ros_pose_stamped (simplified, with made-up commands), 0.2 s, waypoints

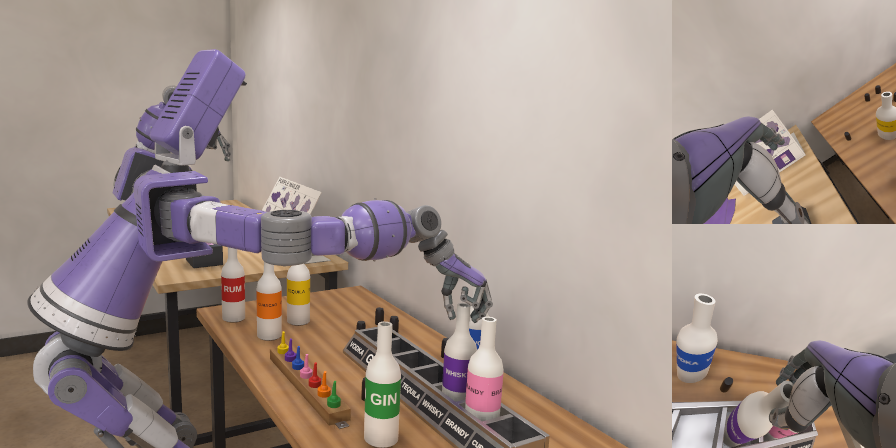R 585 -526 235, 0 0 -100, 86 -51 0, 31, tips 15 22 124, 24 69 126, 6 69 126, -10 43 57. L 313 475 467, 0 0 -100, -100 0 0, 96, tips 15 12 123, 23 -106 124, 6 -106 125, -10 -40 66. Base. Camera -217 -1514 703, 44 87 -22, 90 -44 2
right_pose: {position: {x: 0.5852, y: -0.5265, z: 0.2350}, orientation: {x: 0.869, y: 0.494, z: -0.001, w: 0.001}}
right_gripper: {position: 0.0313}
right_thumb: {thumb_x: 0.0149, thumb_y: 0.0222, thumb_z: 0.1244}
right_index: {index_x: 0.0241, index_y: 0.0685, index_z: 0.1256}
right_middle: {middle_x: 0.0057, middle_y: 0.0686, middle_z: 0.1257}
right_ring: {ring_x: -0.0100, ring_y: 0.0427, ring_z: 0.0567}
left_pose: {position: {x: 0.3130, y: 0.4746, z: 0.4669}, orientation: {x: -0.707, y: 0.707, z: -0.001, w: 0.000}}
left_gripper: {position: 0.0960}
left_thumb: {thumb_x: 0.0150, thumb_y: 0.0123, thumb_z: 0.1230}
left_index: {index_x: 0.0232, index_y: -0.1056, index_z: 0.1243}
left_middle: {middle_x: 0.0059, middle_y: -0.1062, middle_z: 0.1253}
left_ring: {ring_x: -0.0097, ring_y: -0.0399, ring_z: 0.0663}
base: {forward: 0.0000, left: 0.0000, turn_left: 0.000}

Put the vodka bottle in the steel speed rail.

right_pose: {position: {x: 0.5852, y: -0.5264, z: 0.2502}, orientation: {x: 0.869, y: 0.494, z: -0.001, w: 0.001}}
right_gripper: {position: 0.0533}
right_thumb: {thumb_x: 0.0149, thumb_y: 0.0126, thumb_z: 0.1244}
right_index: {index_x: 0.0241, index_y: 0.0806, index_z: 0.1256}
right_middle: {middle_x: 0.0057, middle_y: 0.0809, middle_z: 0.1257}
right_ring: {ring_x: -0.0100, ring_y: 0.0401, ring_z: 0.0635}
left_pose: {position: {x: 0.3129, y: 0.4746, z: 0.4670}, orientation: {x: -0.707, y: 0.707, z: -0.001, w: 0.001}}
left_thumb: {thumb_x: 0.0150, thumb_y: 0.0120, thumb_z: 0.1231}
left_index: {index_x: 0.0233, index_y: -0.1056, index_z: 0.1243}
left_middle: {middle_x: 0.0060, middle_y: -0.1062, middle_z: 0.1253}
left_ring: {ring_x: -0.0097, ring_y: -0.0399, ring_z: 0.0662}
base: {forward: 0.0000, left: -0.0001, turn_left: 0.000}
